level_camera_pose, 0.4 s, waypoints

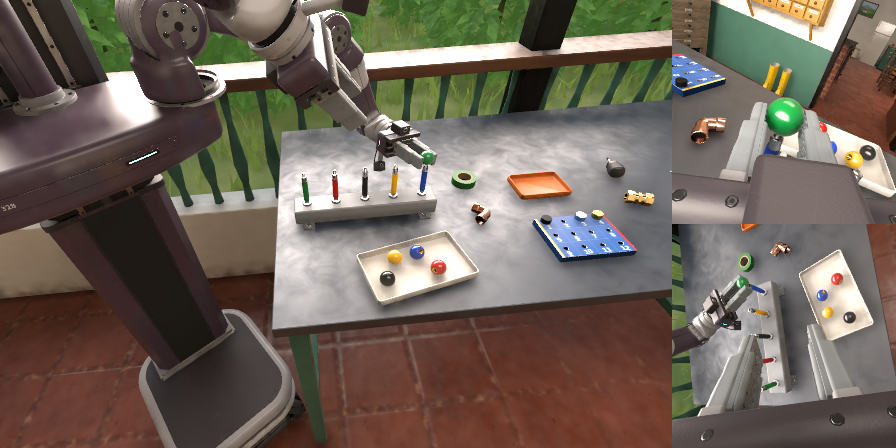R 10 207 455, 51 77 37, 10 38 -92, 41. L 182 453 696, 52 2 -85, -85 -12 -52, 30. Camera 588, -3 68 73, 100 4 0
R503552364551577537510538408041 L545613424552502415415488448030

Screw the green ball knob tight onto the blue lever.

L546613424553503415416487447049
